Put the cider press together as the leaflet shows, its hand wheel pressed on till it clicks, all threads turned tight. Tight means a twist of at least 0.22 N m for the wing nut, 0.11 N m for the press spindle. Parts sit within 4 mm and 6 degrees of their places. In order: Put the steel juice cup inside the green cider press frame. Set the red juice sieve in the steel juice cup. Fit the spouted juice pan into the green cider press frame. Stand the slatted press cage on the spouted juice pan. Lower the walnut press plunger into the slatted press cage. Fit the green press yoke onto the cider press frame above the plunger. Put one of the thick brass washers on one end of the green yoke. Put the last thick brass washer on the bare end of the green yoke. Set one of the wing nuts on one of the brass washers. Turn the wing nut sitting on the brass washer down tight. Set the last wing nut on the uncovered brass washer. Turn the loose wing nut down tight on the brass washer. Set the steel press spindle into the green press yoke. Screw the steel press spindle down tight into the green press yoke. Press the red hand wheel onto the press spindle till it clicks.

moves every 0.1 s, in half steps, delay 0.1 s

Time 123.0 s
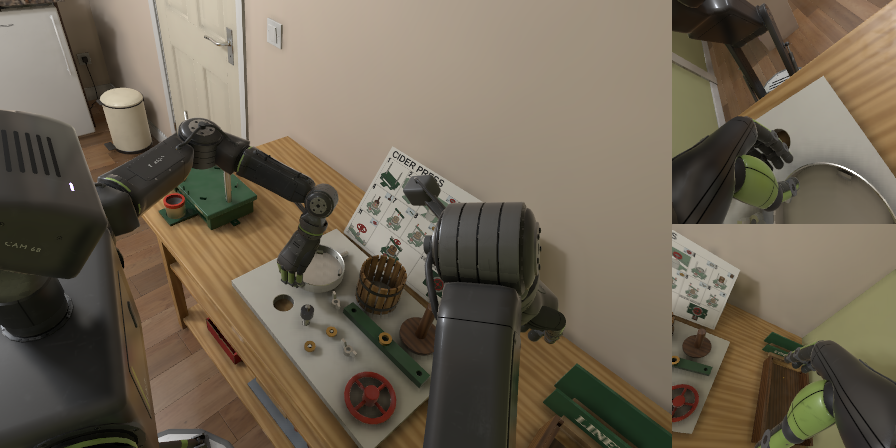C542 R554600315499600500590501543096t515488623i521606624m504606625r487607622l472604602e518589240 L496695415519596521565471570018t515469624i521437626m504437625r487436622l472434609e436623439

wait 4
L497498500
hold
hold
hold
L500510500
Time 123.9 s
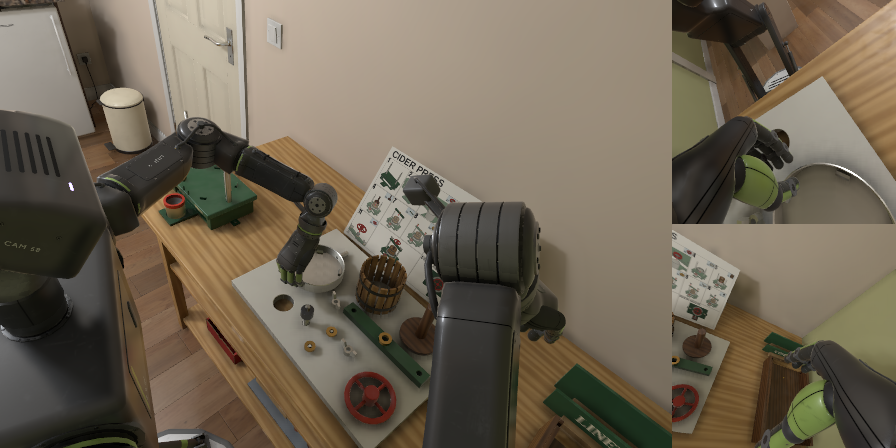C542 R554600315499600500590501543096t515488623i521606624m504606625r487607622l472604602e518589240 L496695415520596522565471570018t515469624i521437626m504437625r487436622l472434609e436623439

L501522501
L501534501
L499538501
L497530500
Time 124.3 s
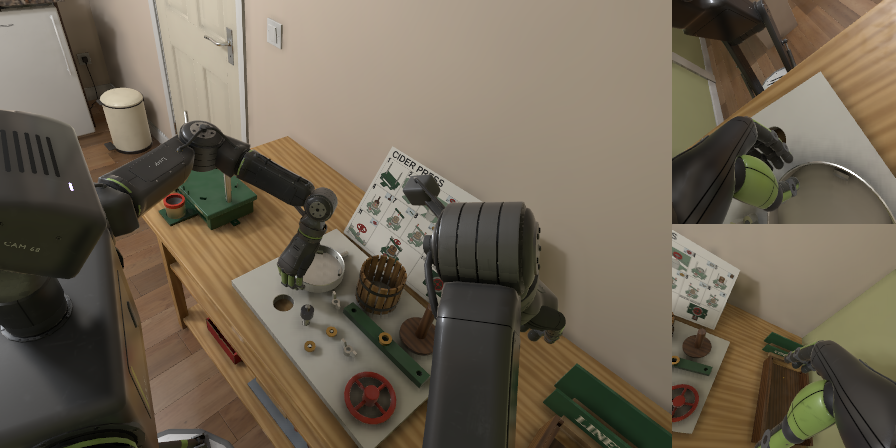C542 R554600315499600500590501543096t515488623i521606624m504606625r487607622l472604602e518589240 L496699415520596522565471570018t515469624i521437626m504437625r487436622l472434609e437625438

L497516500
hold
L499500499
Lt500496500i500506500m500504500r500506500l500505500
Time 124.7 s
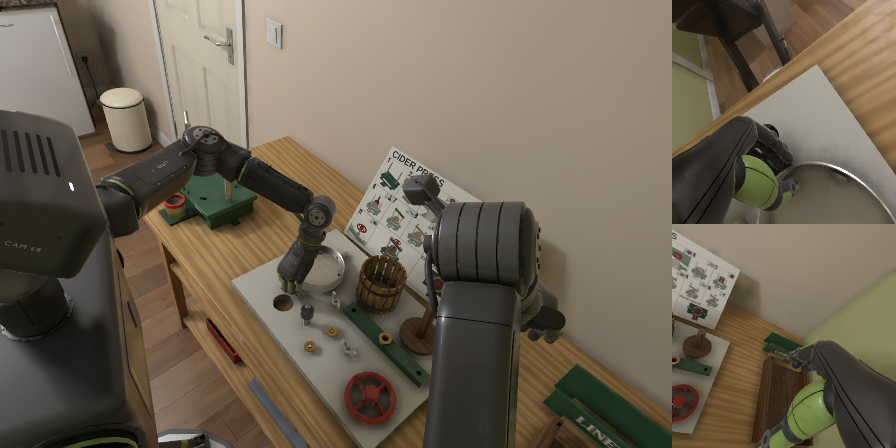C542 R554600315499600499590501543096t515488623i521606624m504606625r487607622l472604602e518589240 L496704416520596522565471570018t515469624i521437626m504437625r487436622l472434609e437628438

hold
Lt500496500i500506499m500504500r500506500l500506500
Lt500496500i500506499m500504500r500506500l500506500
Li500505500m500504500r500506500l500506500
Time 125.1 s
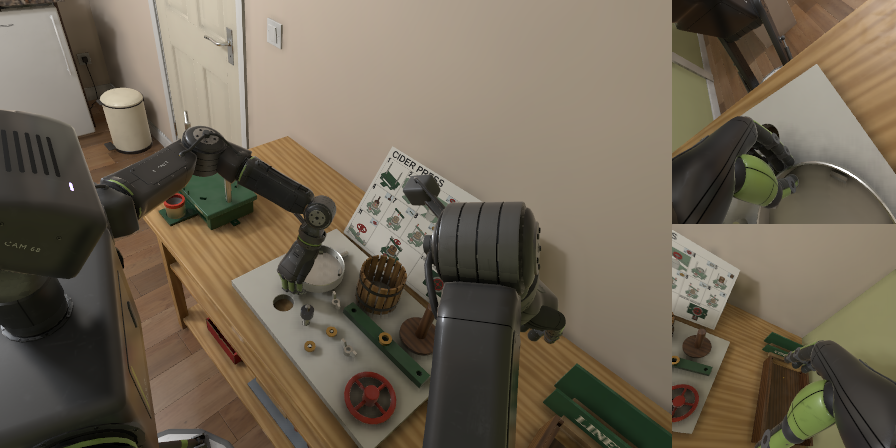C542 R554600315499600500590501543096t515488623i521606624m504606625r487607622l472604602e518589240 L496705416520596522565471570009t515466624i521443625m504440625r487442622l472439609e437628438

L497498500t499496500i500499500m500504500r500506499l500506500
Lt499496500m500504500
Lt500496500m500504500
Lt501493498i500505499m500502499
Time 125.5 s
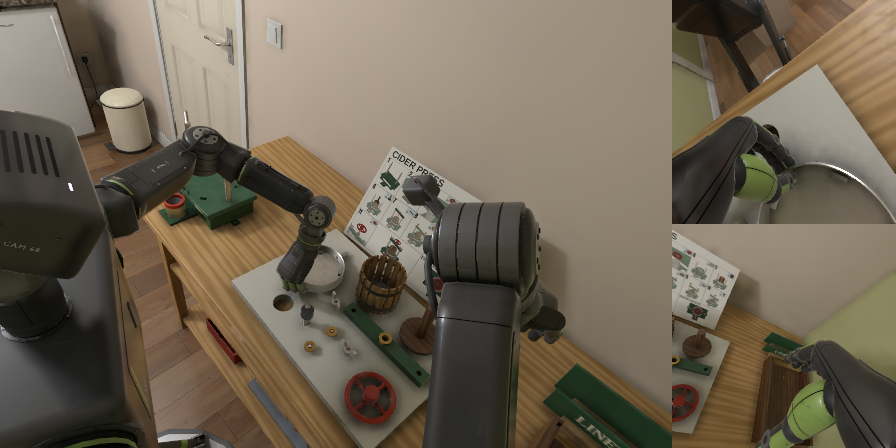C542 R554600315499600500590501543096t515488623i521606624m504606625r487607622l472604602e518589240 L496704416520596522565471570003t515462624i521444625m504445625r487449621l472447609e437628438

Lt503475488i499515494m501507496
Lt506460475i498523489m501512493
Lt507457470i498525487m501514492
Li498525487m501515492r500501500l501501500
